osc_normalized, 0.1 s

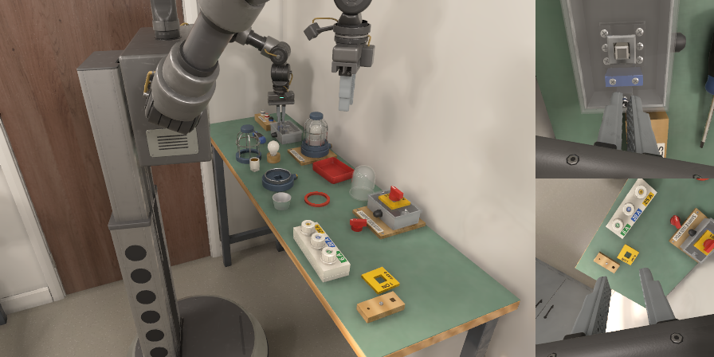R 421 -310 1299, 0 0 -100, 48 88 0, 32. L 435 571 914, 0 -1 -100, -100 4 0, 7. Base. Camera 151 -1085 1585, 11 86 -50, 99 -14 -2

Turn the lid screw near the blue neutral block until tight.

[0.000, 0.000, 0.000, 0.000, 0.000, 0.000, 0.42, 0.000, 0.000, 0.000, 0.000, 0.000, 0.000, 1.00, 0.000, 0.000, 0.000]
